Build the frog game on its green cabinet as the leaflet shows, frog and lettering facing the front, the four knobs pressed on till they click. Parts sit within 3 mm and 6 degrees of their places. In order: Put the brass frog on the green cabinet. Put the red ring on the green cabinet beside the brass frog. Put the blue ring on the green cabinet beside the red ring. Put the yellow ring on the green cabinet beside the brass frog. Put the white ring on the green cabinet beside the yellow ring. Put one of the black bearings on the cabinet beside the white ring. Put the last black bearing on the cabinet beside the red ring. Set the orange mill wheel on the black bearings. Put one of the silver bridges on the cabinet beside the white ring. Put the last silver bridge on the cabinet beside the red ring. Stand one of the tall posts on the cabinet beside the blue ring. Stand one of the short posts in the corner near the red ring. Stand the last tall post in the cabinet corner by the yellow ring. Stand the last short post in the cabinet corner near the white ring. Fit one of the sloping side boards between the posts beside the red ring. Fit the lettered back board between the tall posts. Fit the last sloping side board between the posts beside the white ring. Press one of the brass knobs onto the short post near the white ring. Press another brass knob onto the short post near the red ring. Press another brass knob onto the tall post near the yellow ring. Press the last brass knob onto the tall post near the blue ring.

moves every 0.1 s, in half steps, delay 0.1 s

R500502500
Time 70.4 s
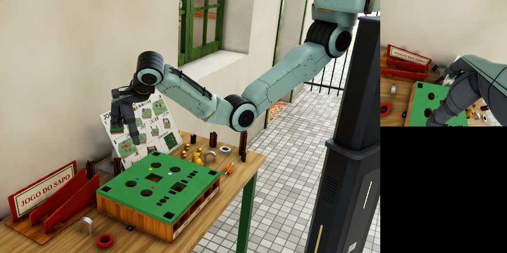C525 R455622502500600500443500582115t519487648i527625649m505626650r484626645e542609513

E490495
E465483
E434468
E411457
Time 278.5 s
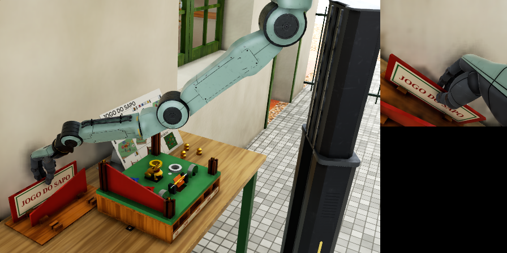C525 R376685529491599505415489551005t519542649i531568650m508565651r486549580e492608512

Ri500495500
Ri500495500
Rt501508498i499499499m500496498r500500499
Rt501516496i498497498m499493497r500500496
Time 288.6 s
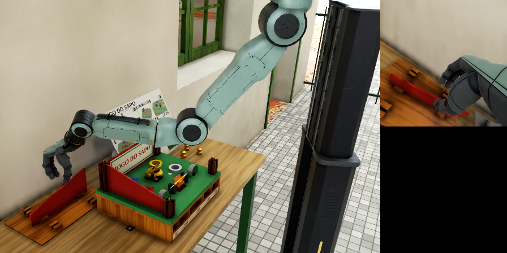C525 R392678523500600500414500551040t519527648i531586649m508586649r486548580e507621511

R502536501t500504500
R502548501t500504500i500497500m500496500
R500548500i500497500m500496500
R500538500t500503500i500497500m500496500
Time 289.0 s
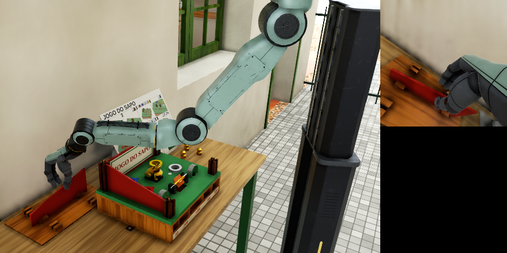C525 R393687523500600500414500551030t519533648i530582649m508581649r486548580e506621511

R500526500t500503500i500497500m500496500
R500518500t500504500i500497500m500496500
R498510499i500497500m500496500
R500506500t500503500i500497500m500496500
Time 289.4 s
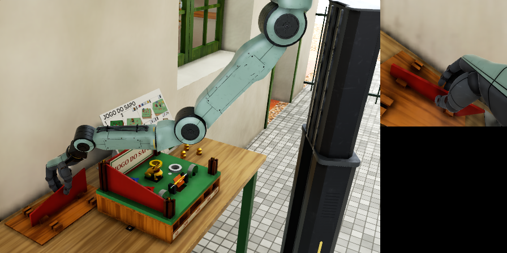C525 R392691523500600500414500551023t520536648i530579649m508576649r486548580e505620511

Rt500503500i500497500m500496500
Rt500504500i500497500m500496500
Ri500497500m500496500
Rt500504500i500497500m500496500
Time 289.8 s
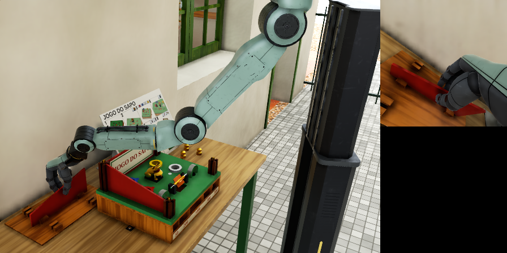C525 R392692523500600500414500551014t520540649i530575649m508571649r486548580e505620511

Rt500504500i500497500m500496500
Rt500504500i500496500m500496500
Rt500504500m500496500
Rt500499500i500496500m500501500
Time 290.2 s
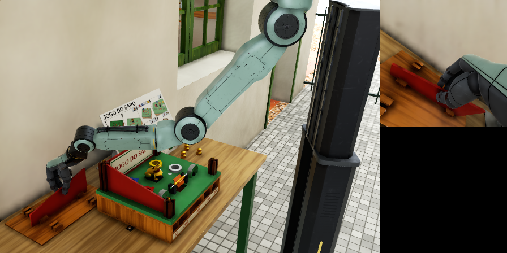C525 R392692523500600500414500551007t520544649i530572650m508567650r486548580e505620511

Ri500496501m500501500
hold
Ri500495500
Rt500502499i500498499m500499499
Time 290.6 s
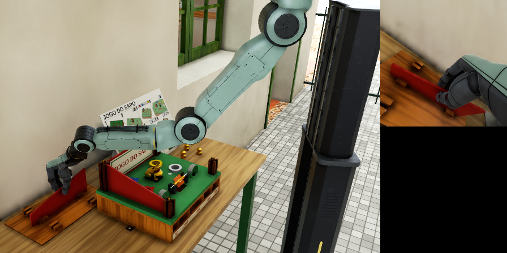C525 R392692523500600500414500551006t520543649i531567651m508568650r486548580e505620511

Rt501509497i499496498m499495498r500500498
Rt501516495i499494497m499493497r500500496
R500490500t501518495i498491497m499492497
R500472500r500500496
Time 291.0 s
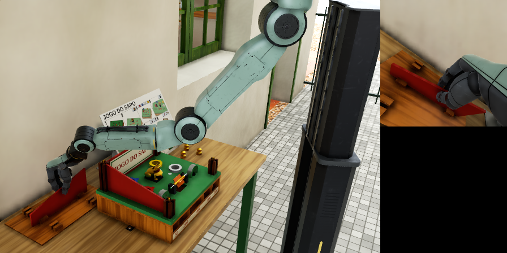C525 R392692523500600500414500551002t520545648i531566650m508566649r486548577e505620511

R500450500500498500500r500500497
R500430500500496500500i498491496m500492496r500500497
R499416502500494500500t502515494r500501497
R501408502500490500500
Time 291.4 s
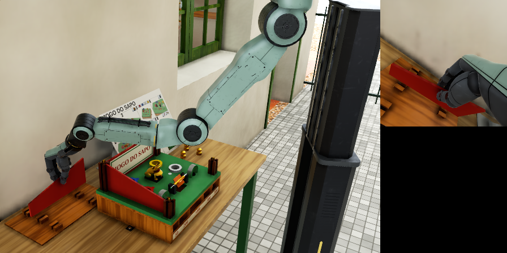C525 R392678523499600500413500550001t520546648i530566650m508566650r486548573e507621511

R503402505501486498500r500501497
R503402505501486498500
R504400509500486500500r500501497
R509402513498488499500
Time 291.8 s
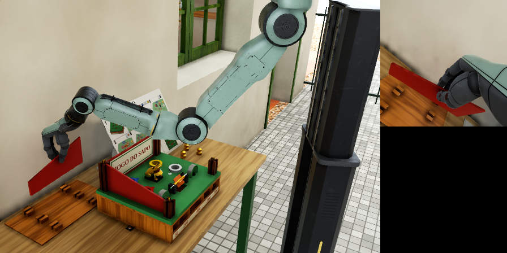C525 R393657524499600501409499541001t520546648i530565650m508566649r486550570e507621512

R513404522499488498500
R517408530501486498500r500502499
R528428547500486500500
R542456566500486500500
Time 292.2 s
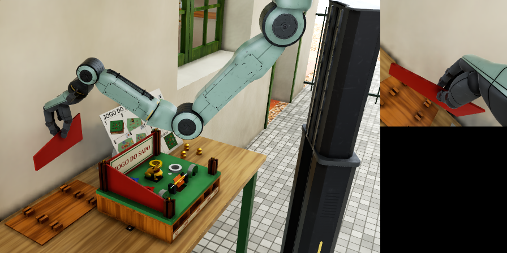C525 R396636530499600500405499532001t520546648i530565650m508566649r486551568e504618516

R543480570501488498500
R537494562501492498500
R527500545500494500500
R517502528500496500500
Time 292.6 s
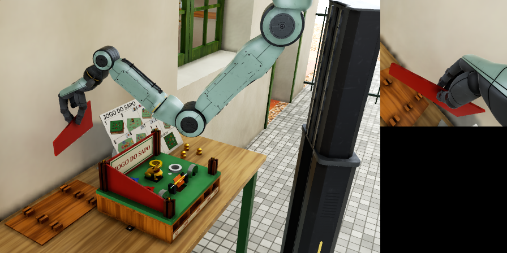C525 R405631543499600501403499525001t520546648i530565650m508566649r486552568e507620523

R510502515
hold
hold
hold
Rt501515495i499492497 B499500501
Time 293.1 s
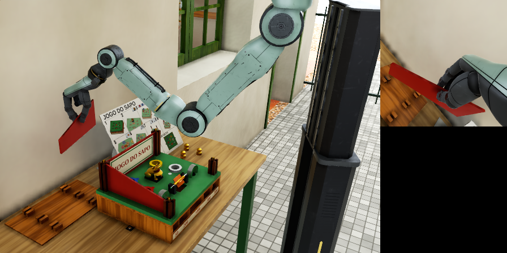C525 R407631547499600501403499523001t520546648i530565650m508566649r486552568e509621525

B493500504
B484500510
B474500518
B466499524
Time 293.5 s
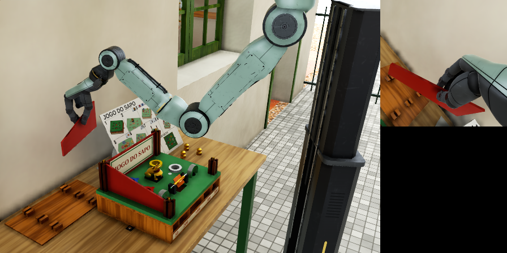C525 R410632543500600500402500521001t520546648i531565650m508566649r486552568e512621524

R507498496 B458499529
R503500497500498500500 B451499532
B446498535
B443498538
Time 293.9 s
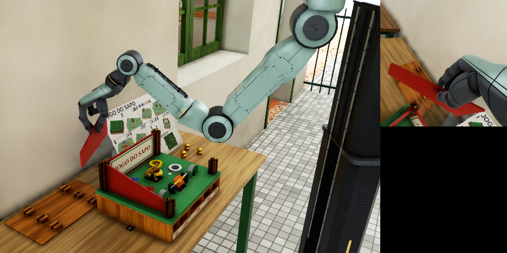C525 R425632528500600500401499513001t520546648i531565650m508566649r486552568e529621517

B441498538
Ri498493497m499491495 B442498538
R500502500 B444498538
B447498535
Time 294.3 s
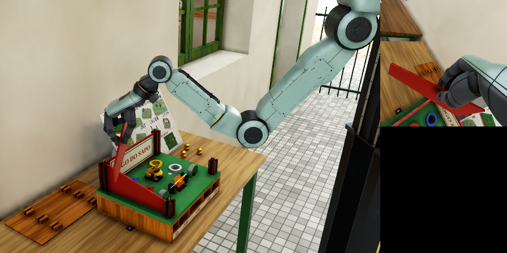C525 R454631505499600500400499499001t520546648i531565650m508566649r486552568e554621509

B452498531
B459499526
B467499520
B476499516
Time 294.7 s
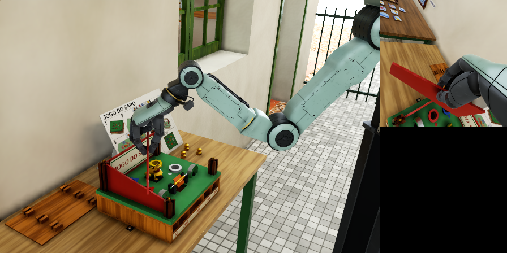C525 R475631493499600500401499490001t520546648i531566649m508565649r486552568e575621505

R494504501 B485499510
hold
hold
hold
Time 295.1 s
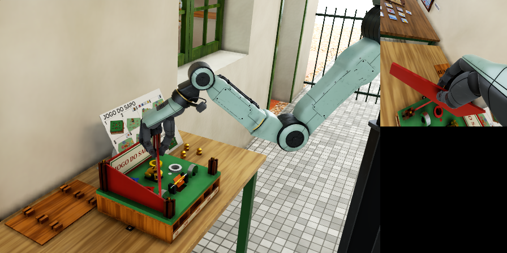C525 R481631489499600500401499487001t520546648i531566649m508565649r486552568e583621505

hold
hold
R503500502
R506502516500494500500
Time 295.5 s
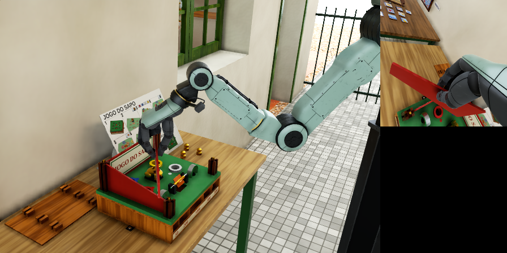C525 R480631490499600500401499487001t520546648i531566649m508565649r486552568e582621505

R507502535500488500500
R510502554500482500500
R515502572500478500500
R520500586498474499500
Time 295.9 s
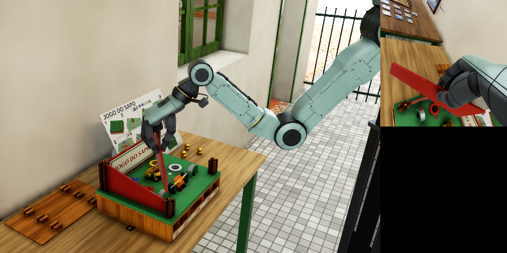C525 R482632499499600501403499477001t520546648i531566649m508565649r486552568e583621509

R521500594498470499500
R520502596500470500500
R522502597500470500500
R522502597498470499500
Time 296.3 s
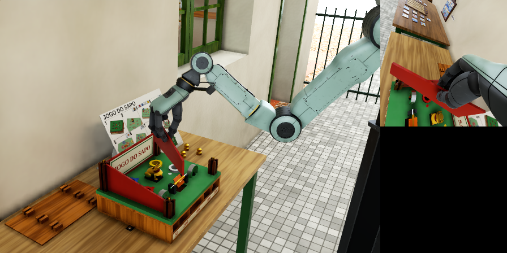C525 R487631519499600500410499456001t520546648i531566649m508565649r486552568e584621521

R522502597500470497500
R520502596501470498500
R520502596500470500500
R521504594500470500500
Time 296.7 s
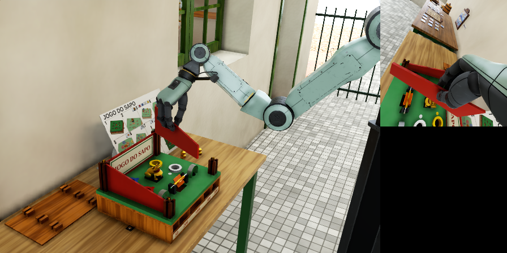C525 R491632541499600499423499436001t520546648i531566649m508565649r486552568e582617534

R523506595501470498500
R523510595501470498500
R519514590500470500500
R515520575500476500500
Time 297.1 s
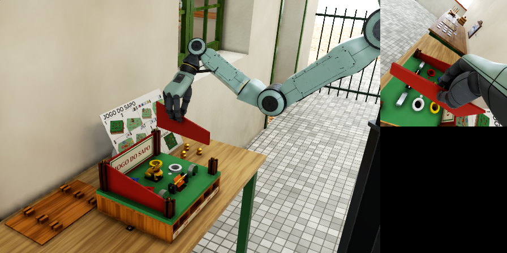C525 R496633562500600499441499420001t520546648i531566649m508565649r486552568e579609547

R512526553501482498500
R506528526501490498500
R503526507503496500500
R501516498
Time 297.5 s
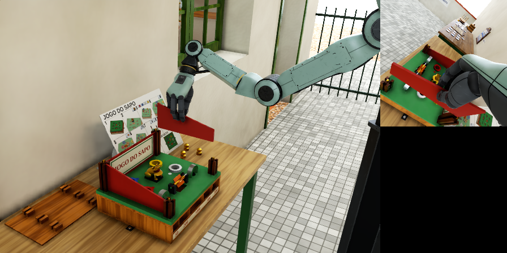C525 R498638572500600498451499413001t520546648i531566649m508565649r486552568e578603555

hold
hold
R500502500
hold
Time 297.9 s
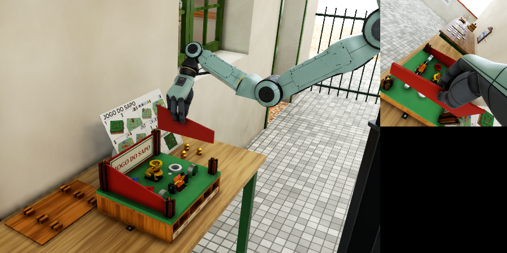C525 R499640572500600500451500413001t520546648i531566649m508565649r486552568e578604554

R501506498499502502500
R502508497500502503500
R501510498500500503500
R500510500
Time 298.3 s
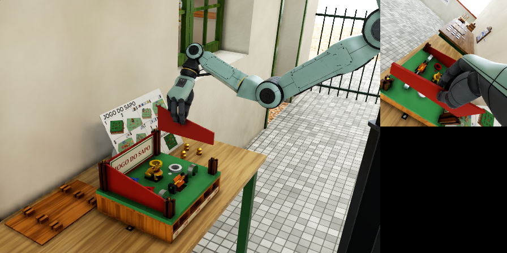C525 R499641571499600500450499413001t520546648i531566649m508565649r486552568e579605554

R500518500
R500526500
R497536500
R496542502
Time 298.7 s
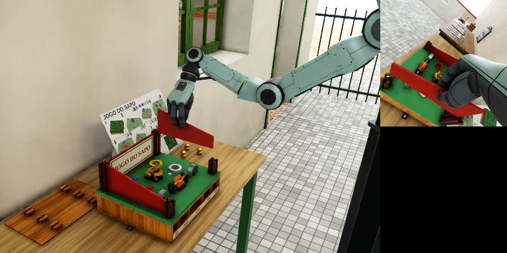C525 R499645572499600499450499413001t520546648i531566649m508565649r486552568e579606553

R496542502
R499538502
R500532500
R500528500t502516495i499493498m499491495
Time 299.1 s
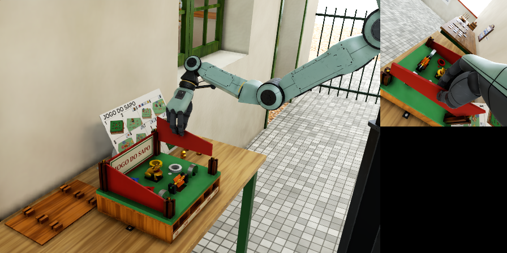C525 R498654572499600499450499413001t520546648i531566649m508565649r486552568e580606553

R500524500
R501522498
R500514500
hold
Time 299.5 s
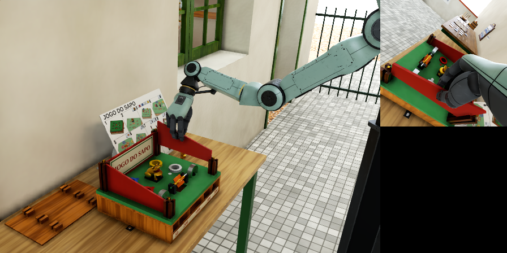C525 R498659572499600499450499413001t520546648i531566650m508565649r486552568e580607553

hold
hold
hold
R500512500
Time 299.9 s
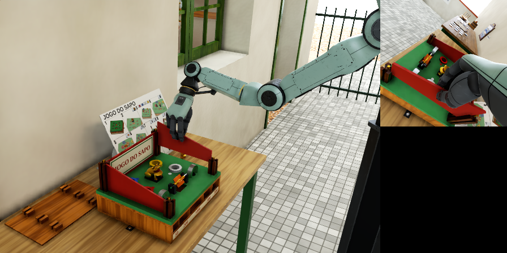C525 R498659572499600499450499413001t520546648i531566650m508565649r486552568e580607553

R501524498
R501534498498500499500
R500538500
R499536502
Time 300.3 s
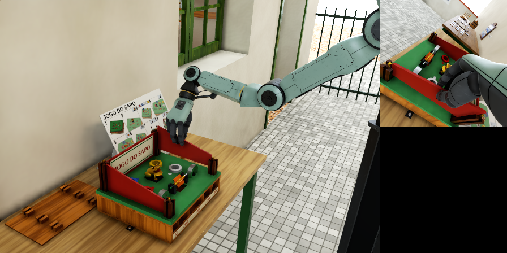C525 R498664572499600498450498413001t520546648i531566650m508565649r486552568e580607553

R500528500501500498500
R500520500
R501514498
hold
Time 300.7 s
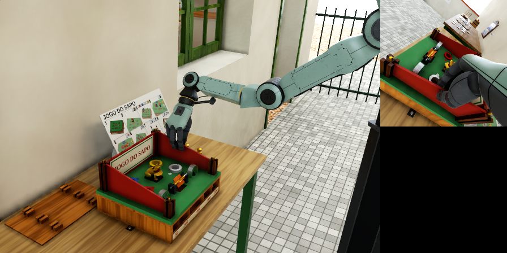C525 R498670572500600499450499413001t520546648i531566650m508565649r486552568e579606553

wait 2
R500504500t500508498i499496499m499495498
Rt501500500i500499500m500499500
Rt500499500i500501500m500501500
hold
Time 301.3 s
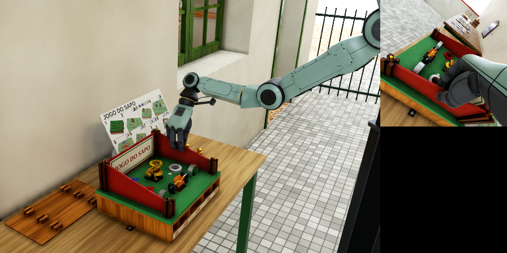C525 R498670572500600499450499413003t520544649i531566650m508566649r486552568e580606553

Rt500500499i500502500m500501500
Rt500499500m500501500
Rt500495500i500506500m500505500r500500501
Rt499494500m500507500r500498505
Rt499496500m500505500r500499506
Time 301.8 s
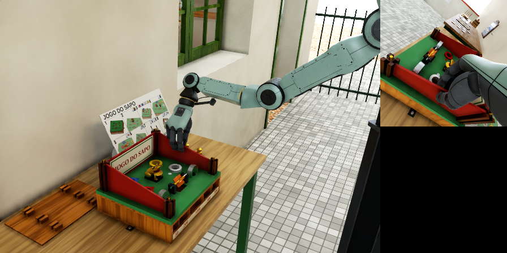C525 R498670572500600499450499413010t520541649i531570650m508569649r486552568e580606553

Ri499502500r500499506
R500498500i499502499m500501500r500499506
R500480500t500496500i500505500m500505501r500498505
R500460503500502500500t500493500i500508500m500508501r500498504
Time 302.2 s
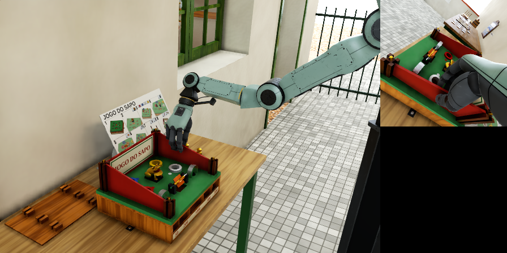C525 R498670572500600499450499413017t519538649i531574650m508574649r486550576e580606553

R507442517500516500500t500490500i500510500m500511500r500499503
R515436538500534500500t500489500i500511500m500511500
R525448565500546500500t500488500i500511500m500511500
R535466589498552499500t500490500i500509500m500509500
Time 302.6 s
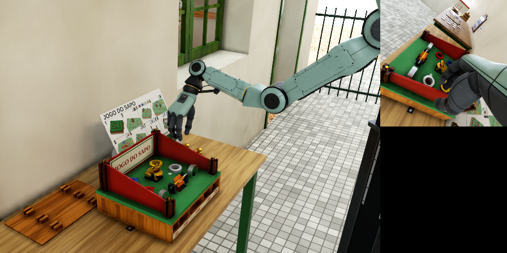C525 R500657578500600500436499423040t519527649i531586650m508586650r486549580e584610553

R540482600498554499500
R537492603500556500500
R538504601502556501500i500501500
R538512598503554500500
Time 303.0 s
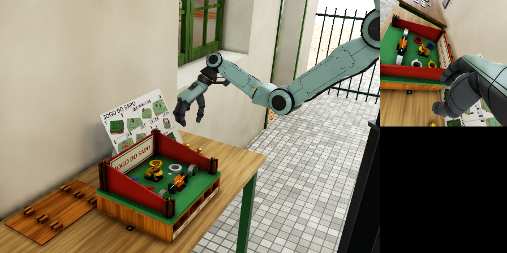C525 R509653600499600499410499456055t519519649i531593650m508593650r486549580e593613558

R537526596501554498500
R535544592501554498500
R529568580503554500500
R524584566503556500500
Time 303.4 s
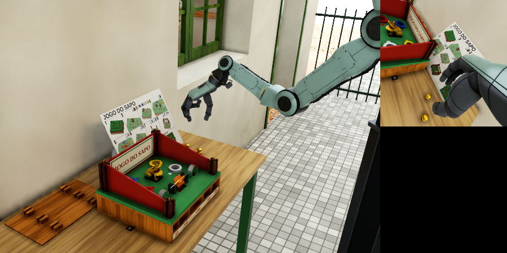C525 R517660620500600499400500497056t519519649i531593650m508593650r486549580e600616561

R519598546503556500500
R512602528503552500500
R506594516504546501500
R503576507504536501500
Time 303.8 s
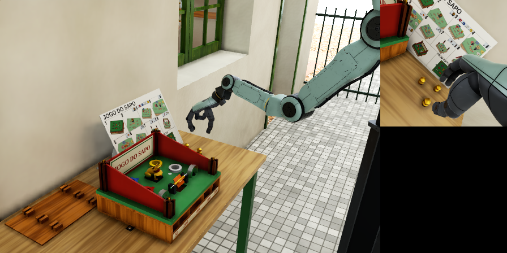C525 R521680630500600498407500537056t519519649i531593650m508593650r486549580e604620558

R500556500503524500500
R498538499503512500500
R498520499503504500500
hold
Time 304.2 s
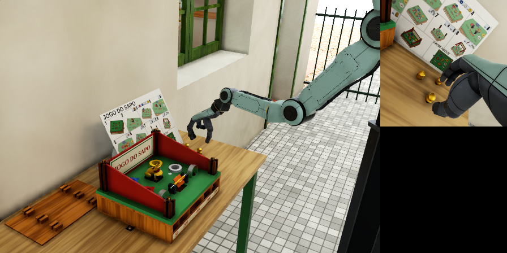C525 R521690631500600500414500551056t519519649i531593650m508593650r486549580e605622555

hold
R501518498500502500500t500502500i500498500m500498500
R501532498t500506500i500495500m500495500
R498544499500502500500t500509500i500492500m500492500
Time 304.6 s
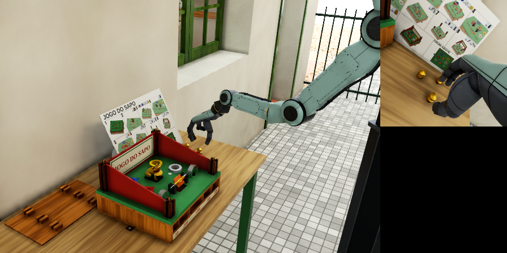C525 R521693630500600500415500552054t519520649i531593650m508592650r486549580e605622554

R497550500500502500500t500511500i500490500m500490500
R500548500t500511500i500489500m500489500
R501540498t500510500i500489500m500489500
R500528500t500510500i500488500m500488500
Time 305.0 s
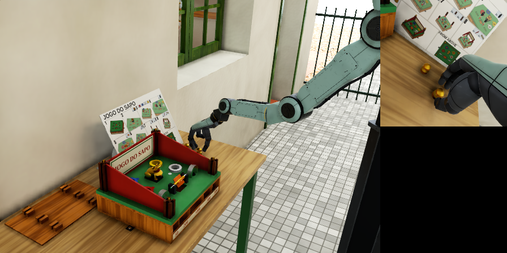C525 R521703630500600499415500553030t519532649i531581650m508580650r486549580e603620556

R500518500t500510500i500492500m500493500
R500510500t500503500i500495500m500495500
Rt500502499i499498499m500498499
Rt501509497i499496498m499495498r500500497
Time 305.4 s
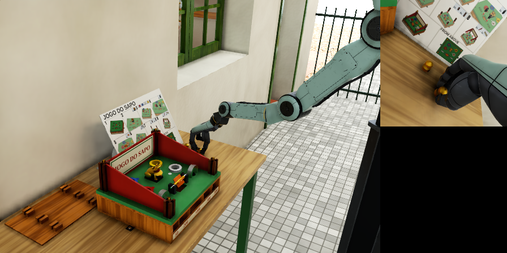C525 R521706631500600500415500553016t519538649i531572650m509573650r486549580e602619558

Rt502516494i499493497m499493496r500500496
Rt502518494
Ri499492498m500491497r500500497
Rr500500497
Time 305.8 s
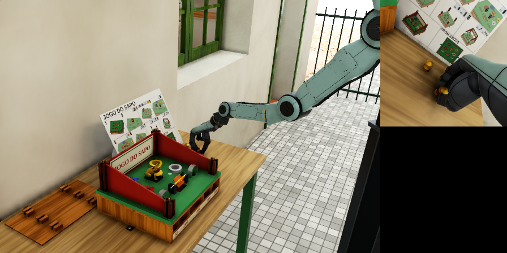C525 R521706630500600500415500553013t520540648i531571649m508572650r486549576e602619558

Rm500490496r500500497
Ri498492497r500501497
Rr500501497
R500500500
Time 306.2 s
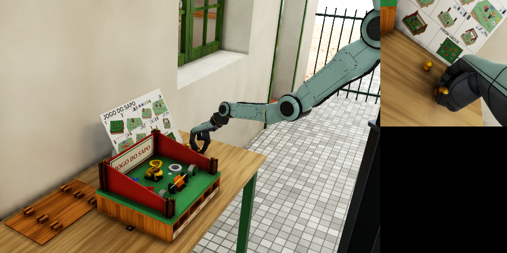C525 R521706631500600500415500553013t520540648i531571650m508572650r486549572e602619558

R500482500r500501497
R498458499
R501436496503500500500
R501420491r500501498
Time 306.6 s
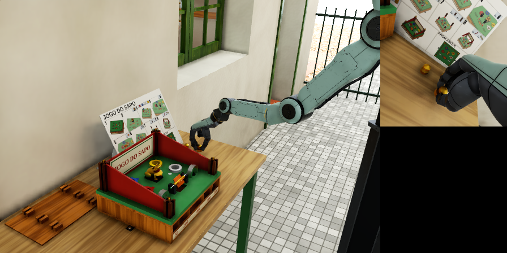C525 R521699630500600500415500553013t520540648i531571650m508572650r486550569e603621556

R501412481501500498500
R501410474
R505414462501500498500
R506420443
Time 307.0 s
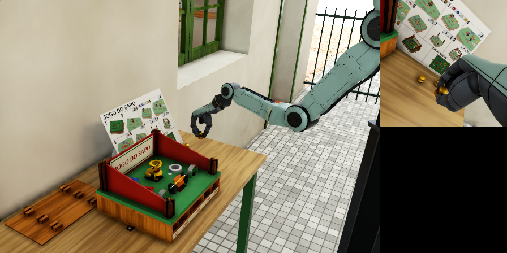C525 R521679625500600502415499553013t520540648i531571650m508572650r486551568e607625550

R508428427501498498500
R509440408
R512456390
R513474382500498497500
